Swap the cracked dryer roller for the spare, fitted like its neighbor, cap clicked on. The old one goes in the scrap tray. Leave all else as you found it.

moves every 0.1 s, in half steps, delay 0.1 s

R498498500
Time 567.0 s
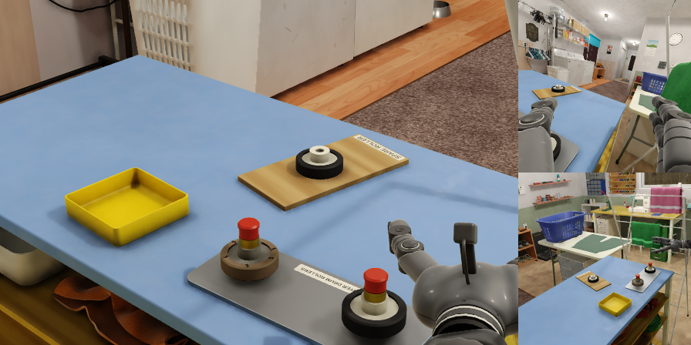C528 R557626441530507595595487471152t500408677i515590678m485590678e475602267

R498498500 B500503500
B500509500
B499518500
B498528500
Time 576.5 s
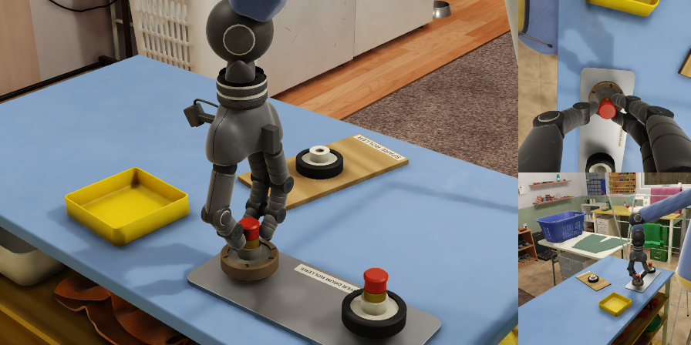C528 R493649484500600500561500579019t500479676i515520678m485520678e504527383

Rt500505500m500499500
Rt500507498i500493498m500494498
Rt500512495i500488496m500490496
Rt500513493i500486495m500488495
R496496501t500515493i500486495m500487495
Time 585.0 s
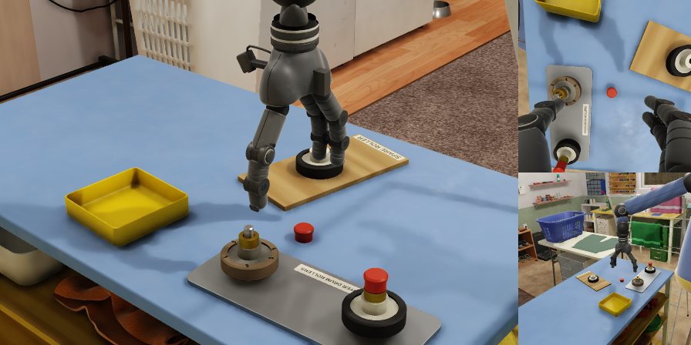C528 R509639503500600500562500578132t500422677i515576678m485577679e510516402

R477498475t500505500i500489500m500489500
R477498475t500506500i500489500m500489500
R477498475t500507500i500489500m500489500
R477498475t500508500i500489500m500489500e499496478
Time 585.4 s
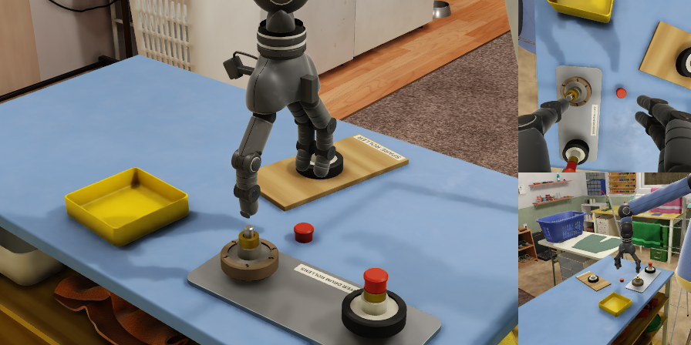C528 R505639498500600500562499578111t500429677i515562678m485563679e510516397

R477496475t500509500i500488500m500489500e499496480
R477496475t500509499i500488496m500489498e499496478
R475498473t500509499i500488491m500488493
R477498475t500509500i500488485m500488488
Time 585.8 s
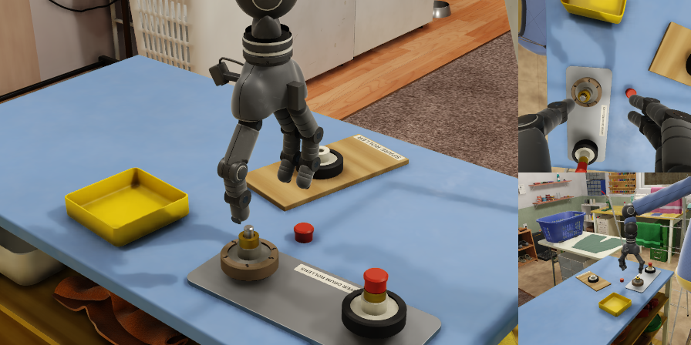C528 R500639493500600500562499578087t500439677i515548678m485550678e509515392

R477500475t500509500i500488486m500487484
R477502475t500512494i500496493m500490488
R479506477t500512489i500497495m500497493
R482514482t500512485i500498498m500498498
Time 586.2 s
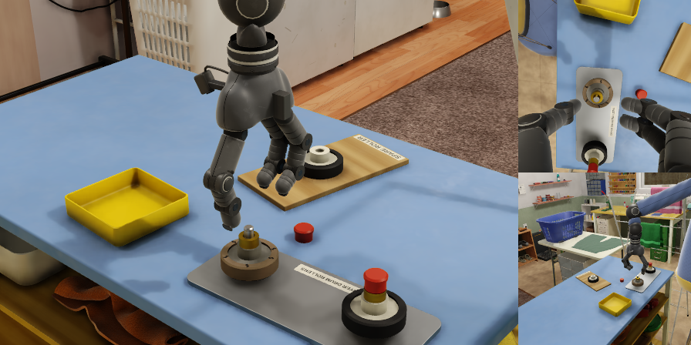C528 R496639487500600500562500578060t500451676i515534662m485534662e509516387

R486520486t500511489i500501500
R491524493t500507499i500498499m500496499
R496518498t500496505i500499500m500499500
Rt500498499
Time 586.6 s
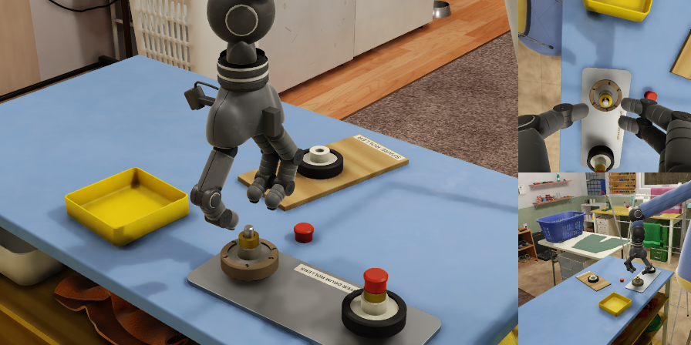C528 R494644484500600500562500578044t500466662i515533661m485532660e508518385

Rt500501494
Rt500503495i500498500m500499500
Rt500505497i500495498m500496498
R498506502t500503499i500495500m500495500
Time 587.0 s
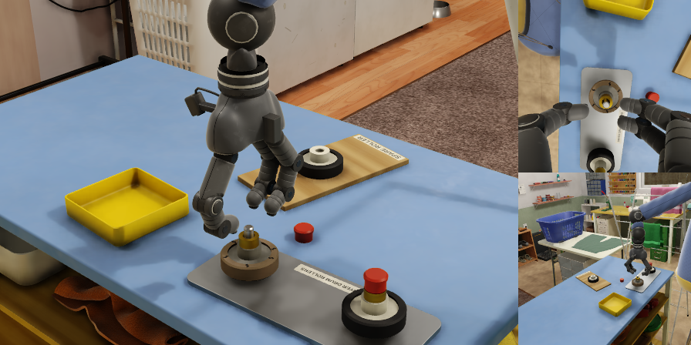C528 R494645484500600500562500578043t500465660i515531660m485531660e508518385

R498522502500498500500t500503499i500495500
R498536502t500505499i500496501m500496501
R496538503i500495500m500496500e496516512
R496528503t500504500i500495500m500495500
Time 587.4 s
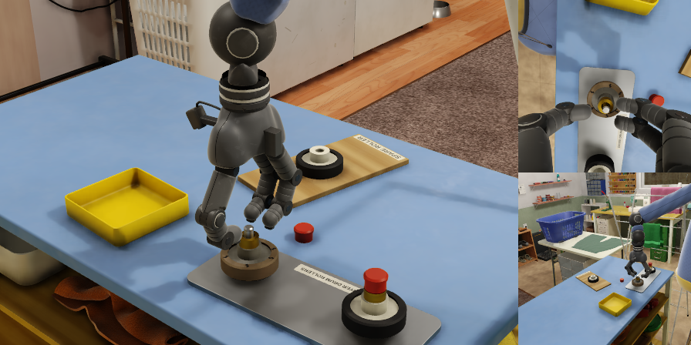C528 R494651484500600500561500579033t500470659i515525660m485525660e507521386

R496512501t500504500i500495500m500495500
Rt500504500i500495500m500495500
Rt500504500i500495500m500495500
Rt500504500i500495500m500495500
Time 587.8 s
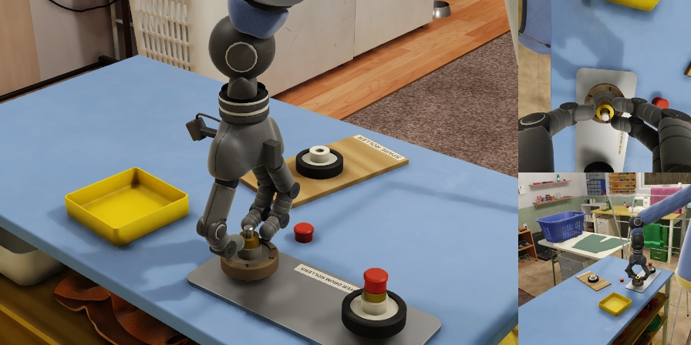C528 R494654485500600500561500579022t500475659i515520660m485520660e507522387

Rt500504500i500495500m500495500
Rt500504500i500495500m500501500
Rt500500499i500500499m500499499
Rt500502498i500499499m500498499
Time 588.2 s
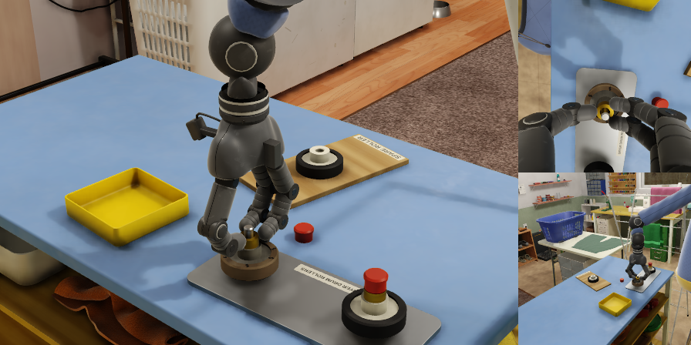C528 R494654485500600500561500579017t500478659i515516661m485518660e507522387

Ri500498498m500496499
R498486500t500504499i500497499m500496499
R498470500
R491454505
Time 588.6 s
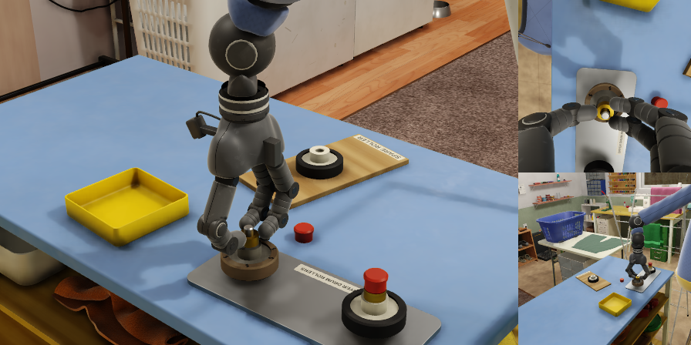C528 R494652485500600500561500579016t500478658i515516660m485517660e507522387

R482444512i500496498m500496498
R462450529
R437470548t500503498m500495497e505504553
R423494563e502518575
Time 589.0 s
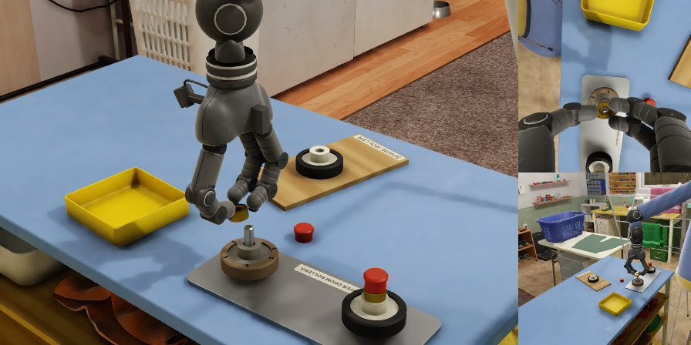C528 R489643489500600501561499579015t500479659i515515660m485517660e508519388

R421510566t500504498
R437528552t500503498
R462546529i500499500
R483556510m500496498
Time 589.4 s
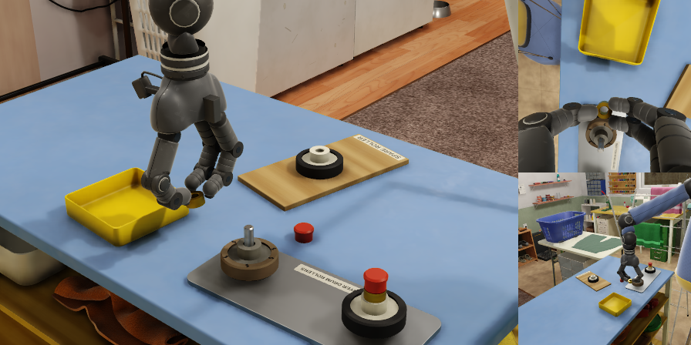C528 R475647500500600500561500579015t500478659i515515659m485517660e507524403

R494554501
R496550498i500498499e491524505
R496548499t500504498m500495498e491522505
R498544502e492522503
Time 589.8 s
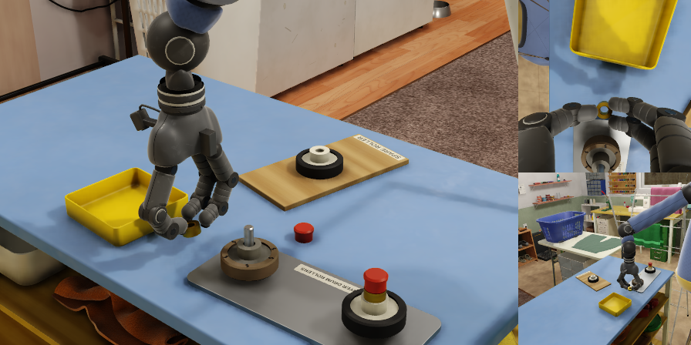C528 R473659501500600500561500579015t500478659i515515660m485517660e505531406

R498540502
R498528498
R498510500
Rt500503499
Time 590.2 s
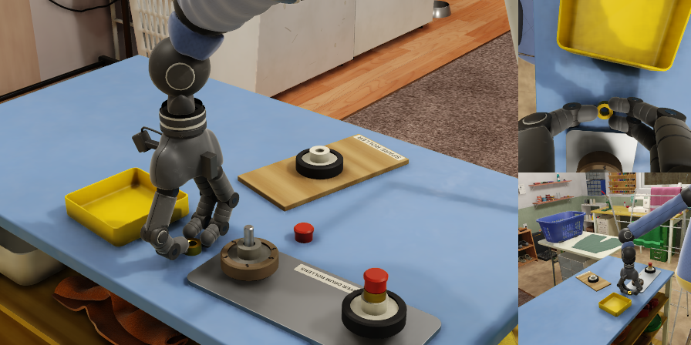C528 R473666501500600500561500579015t500479657i515515660m485517660e504535407

hold
R498502498m500494497
Rt500502500i500499500m500497499
R498500498t500500501i500501500m500501500
Rt500498500i500502500m500502500
Rt500497500i500503500m500503500
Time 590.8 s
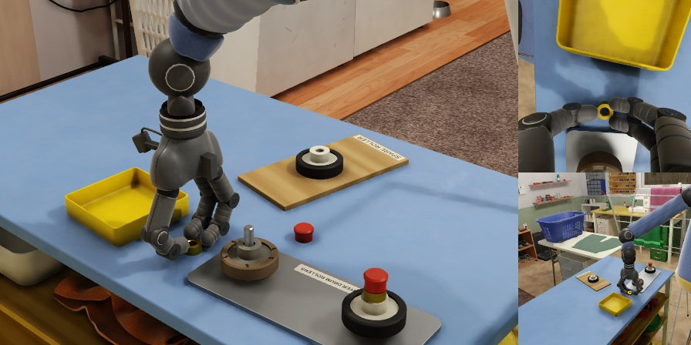C528 R473666501500600500561500579015t500479657i515515660m485518661e503535407

R498488500t500495500i500504500m500504500
R498470500t500491501i500511500m500510500
R498448500t500487502i500516500m500514500
R496430499t500490502
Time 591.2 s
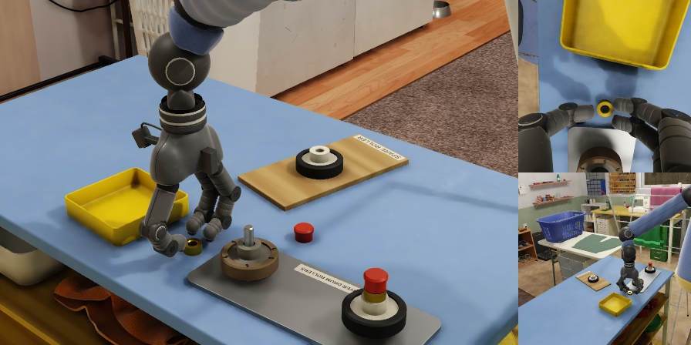C528 R474663501500600500561500579029t500472658i515522660m485524661e504534407

R502418496e515456490
R514414488e516450482
R536432470e513454459
R559460449t500501499e508464437
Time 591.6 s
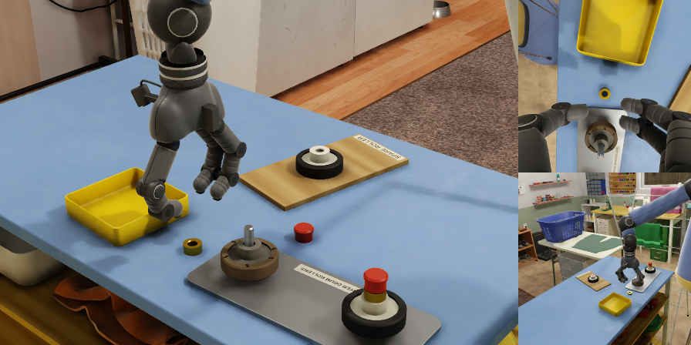C528 R476646499500600501561499579047t500464659i515533660m485534661e507525403

R570484438e503470430
R570496438
R554506453
R534514472
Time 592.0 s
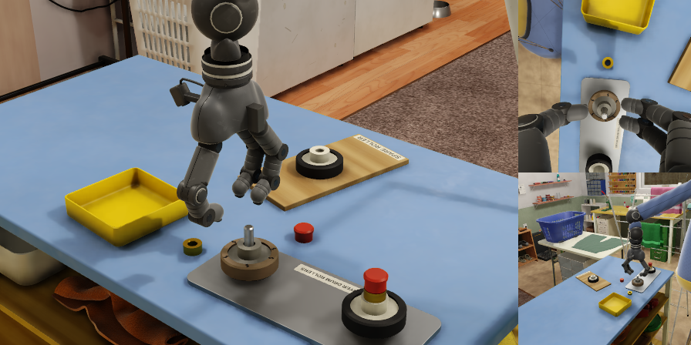C528 R491644487500600500561500579047t500465658i515534660m485534661e508519390

R516514488
R504506497
hold
hold
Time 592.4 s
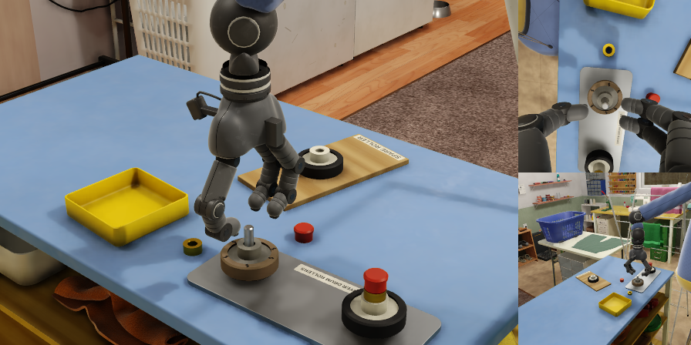C528 R494646484500600500561500579047t500465658i515534660m485534661e507519386

hold
hold
R496510499t500504500i500495500m500496499
R496522499
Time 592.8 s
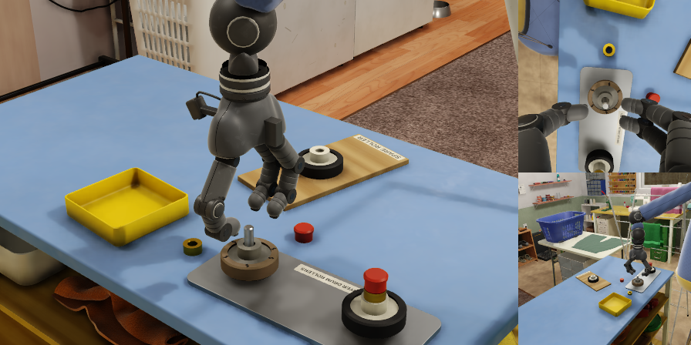C528 R494646484500600500561500579047t500465658i515534660m485534661e507519385

R494532501i500495500m500495499
R496534501t500505500i500495500m500495500
R496534501t500505500i500495500m500495500
R496528499i500495500m500495500
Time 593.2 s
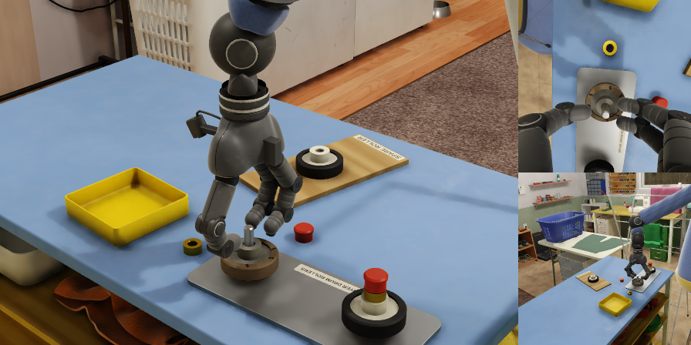C528 R494654484500600500561500579035t500470658i515527660m485528660e507522387

R496514499t500503500i500495500m500495500
Rt500502500i500495500m500495500
Rt500503500i500495500m500495500
Rt500503500i500495500m500495500
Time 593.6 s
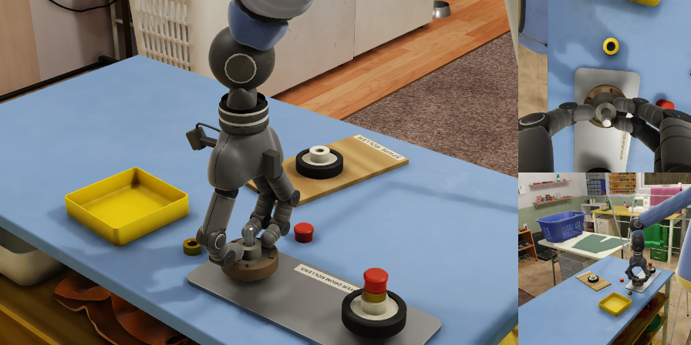C528 R493657484500600500561500579026t500474658i515522660m485523660e506524387

Rt500504500i500501500m500501500
Rt500499500i500499500m500499500
Rt500501499i500498499m500498499
Rt500503498i500495498m500494498
Rt500505497i500494497m500494497
R496494499
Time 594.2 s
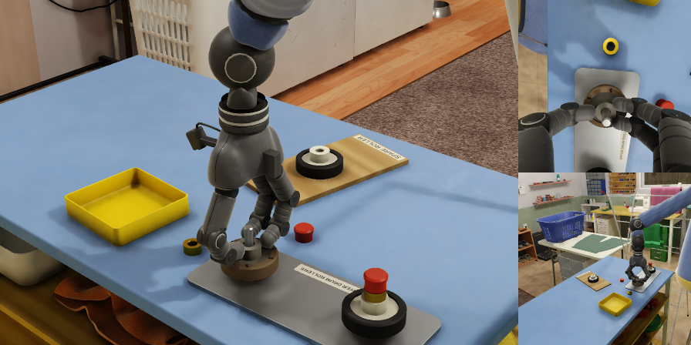C528 R493657484500600500561500579023t500476658i515520660m485521660e506524387

R496478499t500505498i500494498m500494498e504486501
R496458499
R496438499
R496430499
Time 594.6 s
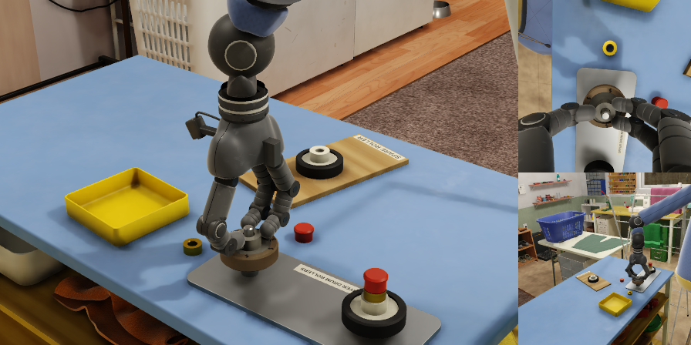C528 R494652484500600501561500579022t500476658i515520661m485521661e507522387

R494424503498500500500i500494497m500494497
R484426512500500498500
R462440531507496489500e507482505
R441454549517490480500e503496510
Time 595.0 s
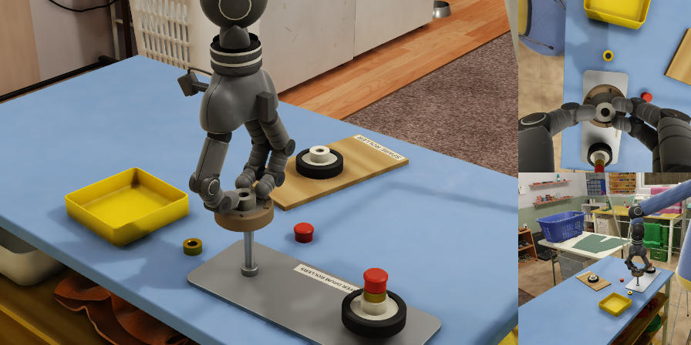C528 R492637486502600502561498579022t500476658i515520661m485521661e508516385

R423466565521486475500e499514520
R418472572524486473500e498522532
R414482574521486477500e497528552
R416492574512488485500
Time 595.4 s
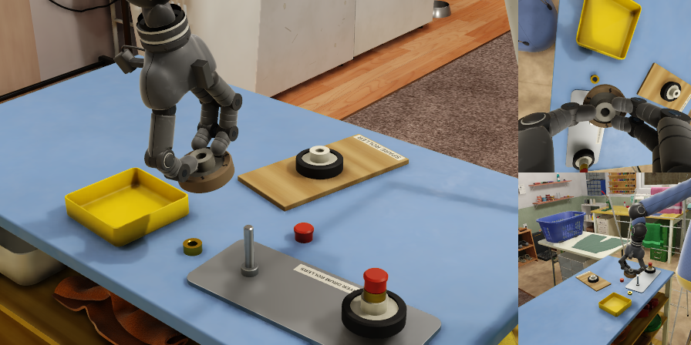C528 R477631500519597518551475582022t500476658i515520661m485521661e509517391

R418502576496488501500
R421508579482486518500e497510635
R423516579473486525500e500476657
R428522573471488524500e497448667
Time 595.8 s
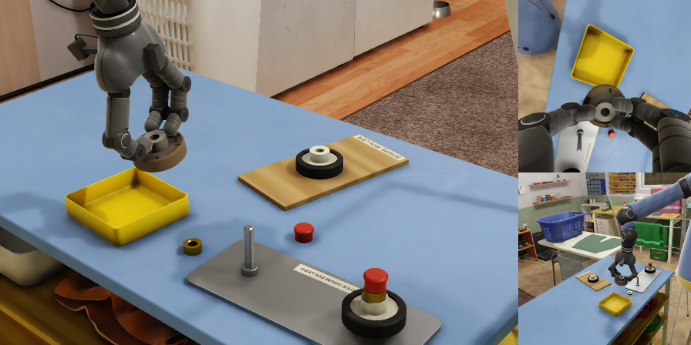C528 R460632516513598514544481588022t500476658i515520661m485521661e508523414

R442532559477490519500e492444642
R458542541484494514500e486474597
R475548519e486508547
R491542505
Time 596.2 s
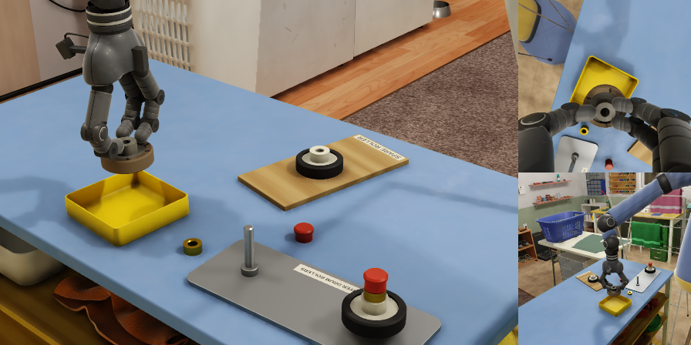C528 R449641527501600500539500592022t500476658i515520661m485521661e506514443

R498524500
hold
R498498502500498500500
hold
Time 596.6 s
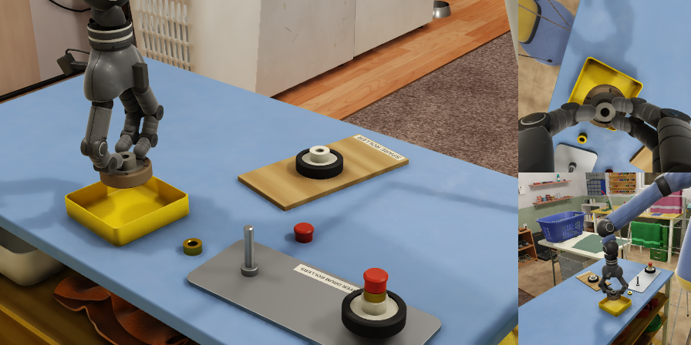C528 R448646527500600500539500592022t500476658i515520661m485521661e504517446

hold
R499512496
R501530492
R501546492
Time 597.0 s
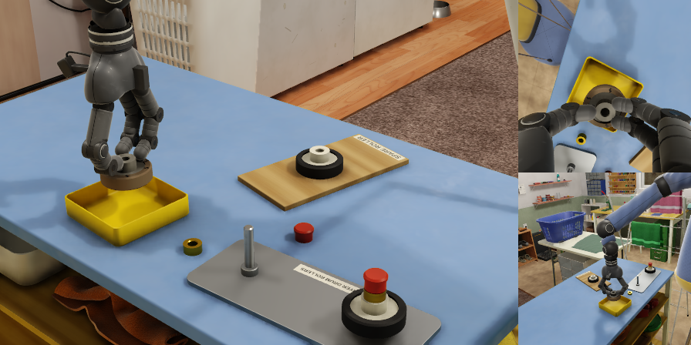C528 R448648527500600499538501592022t500476658i515520661m485521661e504518446

R501552496502502500500
R498550498e490530497
R498538500e494518501
R496518499
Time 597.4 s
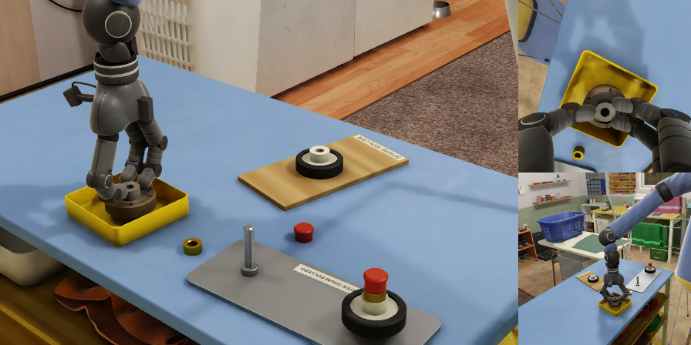C528 R449658526500600500539500592022t500476658i515520661m485521661e502524444

R496504499
hold
hold
R498498500t500502499i500497498m500497498
R498500500t500501500i500499500m500499500
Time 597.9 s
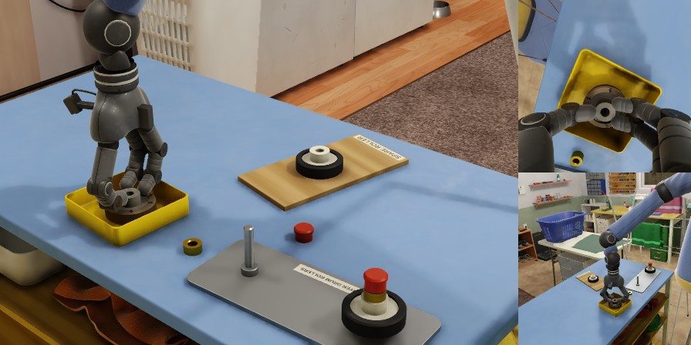C528 R449660526500600500539500592022t500476658i515520660m485521661e502526445

Rt500498500i500502500m500502500
R498494500t500497500i500503500m500503500
R498478500t500496500i500505500m500504500
R500458502t500492500i500510500m500509500
R509434505t500491502i500512500m500511500
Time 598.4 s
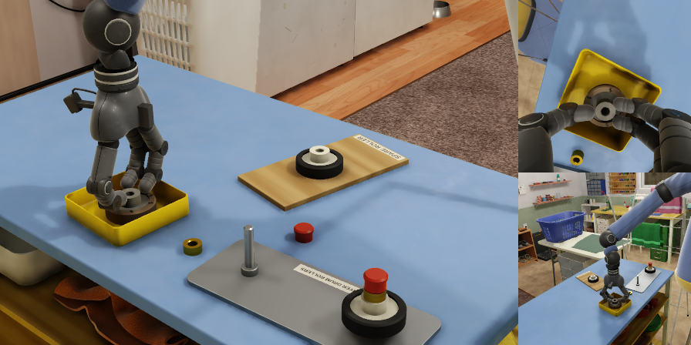C528 R449659526500600500539500592027t500473658i515522661m485523661e502525444

R523422511500500498500t500493501
R544434520511502489500e519454478
R561458526523504481500e519468458
R581472533529504476500t500500499e517482444
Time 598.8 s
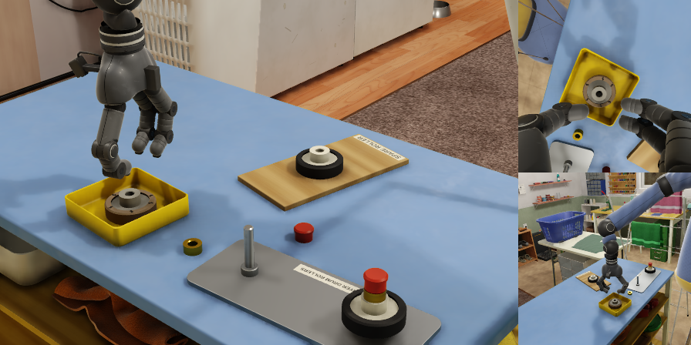C528 R454645528503600504540496592046t500465659i515534661m485534661e506517442

R590478538529504476500e514494439
R598482541531504476500e510498437
R599486543529504478500e510498441
R601492543516506488500e506496469
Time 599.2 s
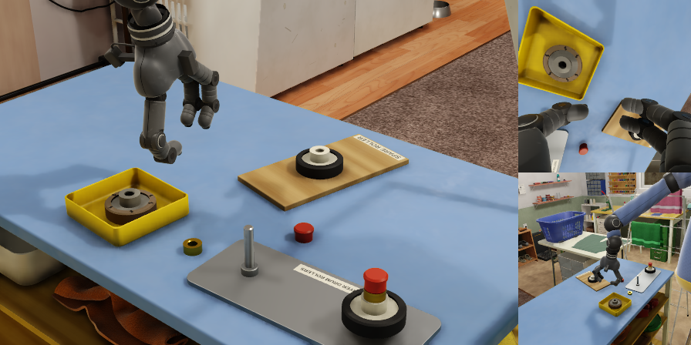C528 R473641536519595524540470587047t500465658i515534661m485534661e509514431

R603498547500506500500e503488504
R602504551486504512500e497486542
R602508551477504521500e491486569
R601512547473506525500e482490594
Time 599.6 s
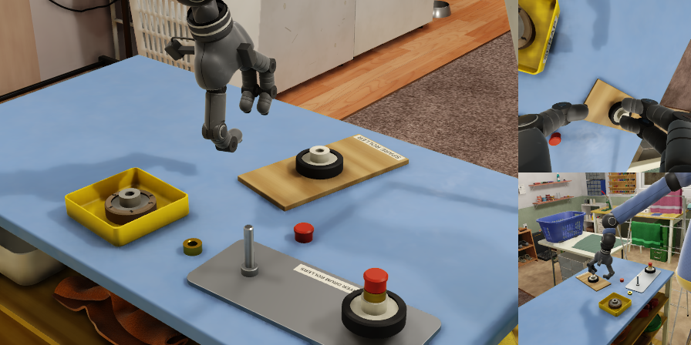C528 R495641546521595525542468585047t500465658i515534661m485534661e509511432

R595514542473506523500e474476622
R582512539475504519500e465478629
R563514530480504516500
R538522519487502510500
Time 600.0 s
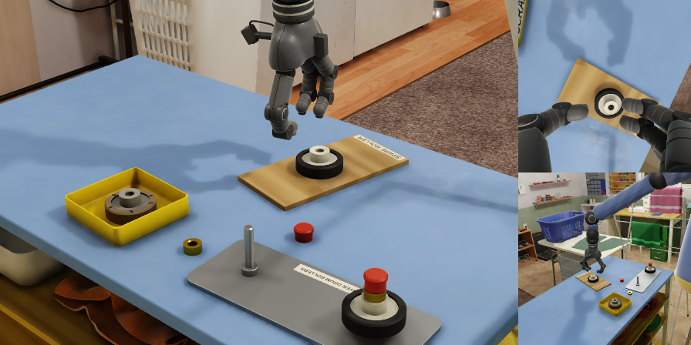C528 R515645555505600506549493587047t500465658i515534661m485534661e504507455

R521530509
R508520501
R500506498
hold
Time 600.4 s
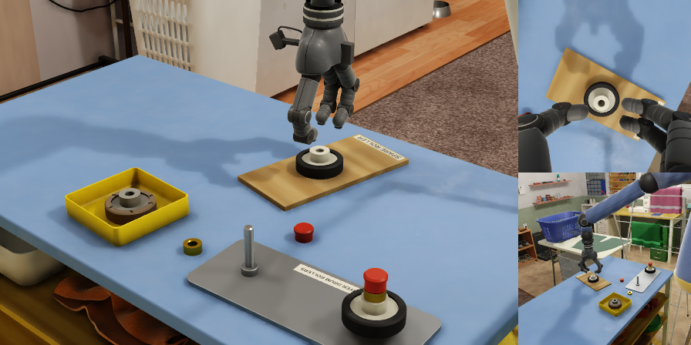C528 R522650558499600500550501587047t500465658i515534661m485534661e499511465

hold
hold
hold
R495506495t500504500i500496499m500496499
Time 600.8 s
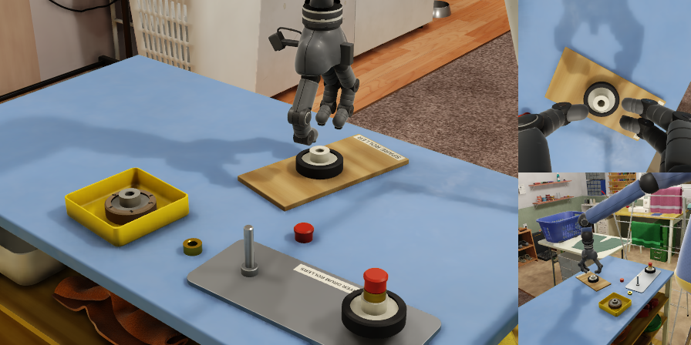C528 R521650558500600500550500587047t500465658i515534661m485534661e499511465

R493516489
R493528489500502500500i500495499
R495532493t500505500i500495500m500495500
R496530498t500505500i500495500m500495500
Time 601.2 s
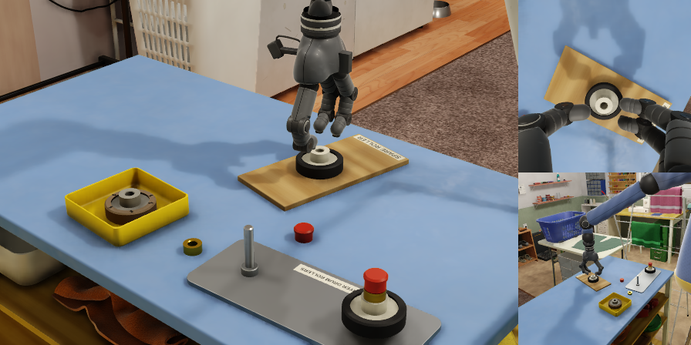C528 R521654556500600500550500587040t500468658i515531660m485531660e499513464

R496524499i500495500m500495500
R496512499t500503500i500495500m500495500
R496502499i500495500m500495500
Rt500502500i500495500m500495500
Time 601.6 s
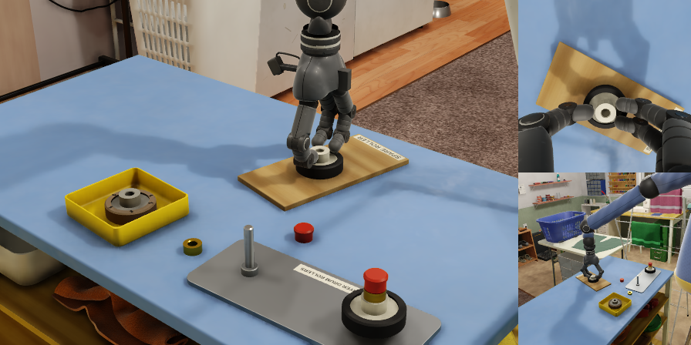C528 R521660556500600500550500586030t500473658i515525660m485526660e497517465

Rt500503500i500495500m500495500
Rt500504500i500495500m500495500
Rt500499500i500500501m500499500
Rt500501499i500499499m500499499
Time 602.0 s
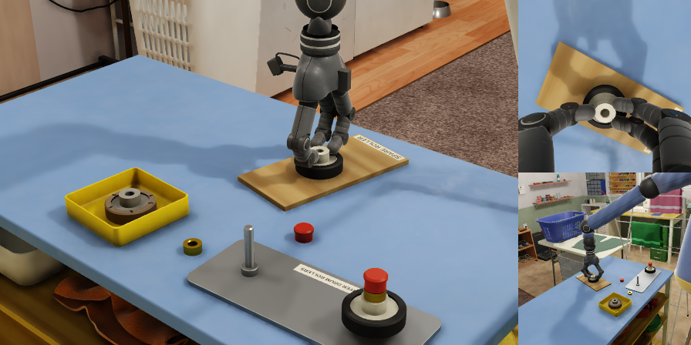C528 R521660556500600500550500586023t500475659i515520660m485521660e497517465

Rt500504497i500497498m500497498
Rt500506497m500496498
R498494500
R498480500t500506498i500495498m500495498
R498462500e504480499
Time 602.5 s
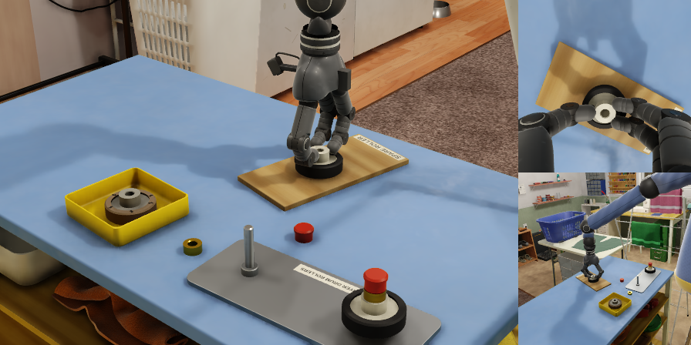C528 R521659556500600500550500586022t500476658i515520660m485521660e497517465

R498436500m500494498e511462491
R496414498e518452488
R494404485502500498500e528448467
R488408470505500495500e534448440
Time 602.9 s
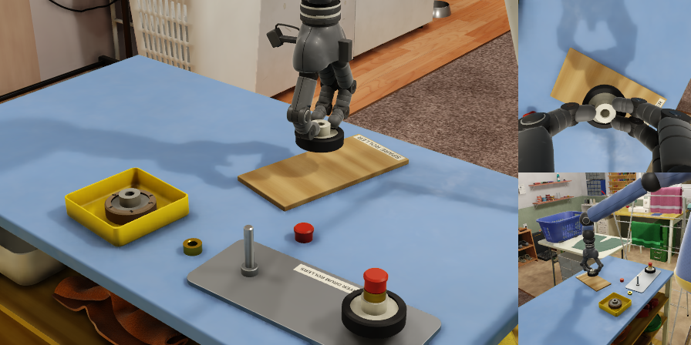C528 R521646556501600500550499586022t500476658i515520660m485520660e501509462

R483430445510502487500e539462404
R477456426517504480500e538480378
R471476410519504476500e534490361
R467480399521504475500e527494354
